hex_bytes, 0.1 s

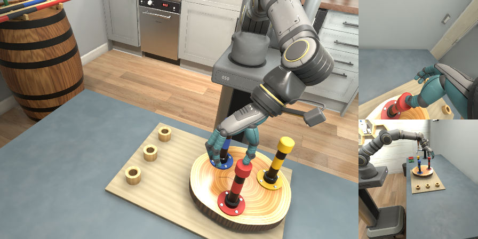R 123 365 320, 3 97 -22, -100 2 -4, 42, tips 14 12 104, 20 66 106, 5 67 105. Base. Camera 577, 4 64 76, 100 -6 0

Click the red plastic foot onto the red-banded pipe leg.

7FB80080A8008008007A7800800800800800800800800800800800800
